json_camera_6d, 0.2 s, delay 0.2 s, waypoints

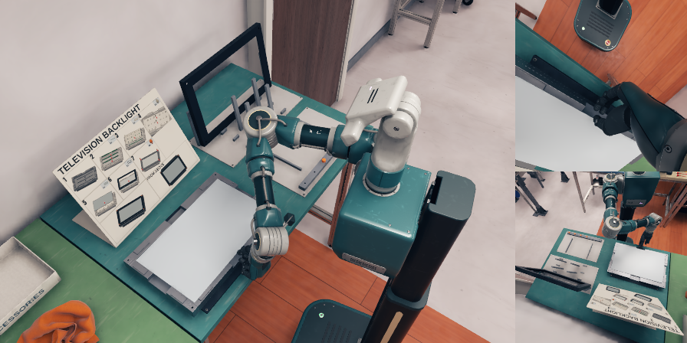R -44 242 1318, -67 -2 74, 43 80 41, 7, tips 16 37 123, 24 58 125, 8 59 125, -10 43 56, -22 42 51. Base. Camera 1205, -1 -65 -76
{"arm": {"position": [-0.044, 0.242, 1.318], "rotation": [0.601, -0.597, 0.532, 0.432, 0.802, 0.412], "gripper": 0.007, "thumb": [0.016, 0.037, 0.123], "index": [0.024, 0.058, 0.125], "middle": [0.008, 0.059, 0.125], "ring": [-0.010, 0.043, 0.056], "little": [-0.022, 0.042, 0.051]}, "base": [0.000, 0.000, 0.000]}

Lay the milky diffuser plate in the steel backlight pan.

{"arm": {"position": [-0.036, 0.239, 1.306], "rotation": [0.598, -0.596, 0.536, 0.435, 0.803, 0.408], "gripper": 0.009, "thumb": [0.015, 0.035, 0.124], "index": [0.024, 0.060, 0.125], "middle": [0.007, 0.060, 0.125], "ring": [-0.010, 0.041, 0.063], "little": [-0.022, 0.041, 0.056]}, "base": [0.000, 0.000, 0.000]}
